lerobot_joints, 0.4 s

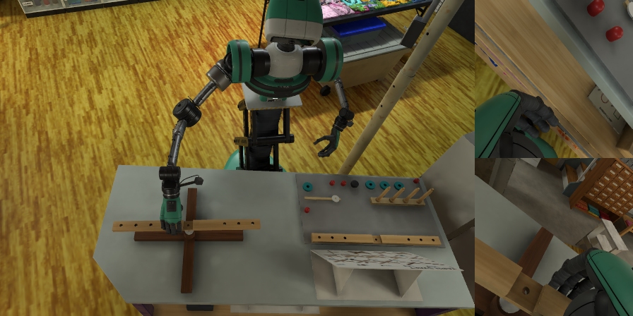R joints 46 50 -21 60 56 -60 -4, 610 -505 959, 3 4 -100, 99 -11 3, 29, tips 13 26 124, 20 70 125, 3 71 125, -13 71 122, -28 67 109. L joints -55 26 22 134 67 -53 62, 238 215 860, 12 -90 -41, -58 -40 71, 56, tips 15 -11 124, 21 -82 125, 4 -83 125, -12 -82 121, -28 -85 109. Torso joints 324. Base. Camera 1117 -448 2077, -57 16 -80, 16 98 8
{"right_j1.pos": 46.1, "right_j2.pos": 49.6, "right_j3.pos": -21.1, "right_j4.pos": 60.5, "right_j5.pos": 55.6, "right_j6.pos": -60.2, "right_j7.pos": -3.7, "right_grip.pos": 31, "right_thumb_x.pos": 13.1, "right_thumb_y.pos": 26.1, "right_thumb_z.pos": 123.9, "right_index_x.pos": 19.8, "right_index_y.pos": 70.3, "right_index_z.pos": 125.3, "right_middle_x.pos": 3.2, "right_middle_y.pos": 70.7, "right_middle_z.pos": 124.8, "right_ring_x.pos": -12.6, "right_ring_y.pos": 71.0, "right_ring_z.pos": 121.8, "right_little_x.pos": -27.8, "right_little_y.pos": 67.1, "right_little_z.pos": 109.3, "left_j1.pos": -54.6, "left_j2.pos": 25.9, "left_j3.pos": 21.5, "left_j4.pos": 134.2, "left_j5.pos": 66.6, "left_j6.pos": -53.3, "left_j7.pos": 61.5, "left_grip.pos": 59, "left_thumb_x.pos": 15.4, "left_thumb_y.pos": -11.3, "left_thumb_z.pos": 124.2, "left_index_x.pos": 20.8, "left_index_y.pos": -82.4, "left_index_z.pos": 125.0, "left_middle_x.pos": 4.4, "left_middle_y.pos": -82.7, "left_middle_z.pos": 125.0, "left_ring_x.pos": -12.3, "left_ring_y.pos": -82.4, "left_ring_z.pos": 121.3, "left_little_x.pos": -27.6, "left_little_y.pos": -85.1, "left_little_z.pos": 109.3, "t1.pos": 323.5, "forward.pos": 0.0, "left.pos": 0.0, "turn_left.pos": 0.0}

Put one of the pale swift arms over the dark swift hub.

{"right_j1.pos": 45.8, "right_j2.pos": 49.4, "right_j3.pos": -21.3, "right_j4.pos": 60.6, "right_j5.pos": 54.6, "right_j6.pos": -59.7, "right_j7.pos": -2.1, "right_grip.pos": 15, "right_thumb_x.pos": 15.2, "right_thumb_y.pos": 69.4, "right_thumb_z.pos": 103.0, "right_index_x.pos": 19.9, "right_index_y.pos": 43.1, "right_index_z.pos": 115.4, "right_middle_x.pos": 4.2, "right_middle_y.pos": 55.8, "right_middle_z.pos": 119.1, "right_ring_x.pos": -12.5, "right_ring_y.pos": 63.3, "right_ring_z.pos": 119.6, "right_little_x.pos": -27.7, "right_little_y.pos": 67.0, "right_little_z.pos": 109.3, "left_j1.pos": -54.7, "left_j2.pos": 25.9, "left_j3.pos": 21.6, "left_j4.pos": 134.2, "left_j5.pos": 66.6, "left_j6.pos": -53.2, "left_j7.pos": 61.5, "left_grip.pos": 58, "left_thumb_x.pos": 15.4, "left_thumb_y.pos": -11.6, "left_thumb_z.pos": 124.2, "left_index_x.pos": 20.9, "left_index_y.pos": -82.9, "left_index_z.pos": 124.9, "left_middle_x.pos": 4.4, "left_middle_y.pos": -82.5, "left_middle_z.pos": 124.9, "left_ring_x.pos": -12.2, "left_ring_y.pos": -82.5, "left_ring_z.pos": 121.2, "left_little_x.pos": -27.6, "left_little_y.pos": -85.0, "left_little_z.pos": 109.3, "t1.pos": 323.6, "forward.pos": 0.0, "left.pos": -0.2, "turn_left.pos": 0.0}
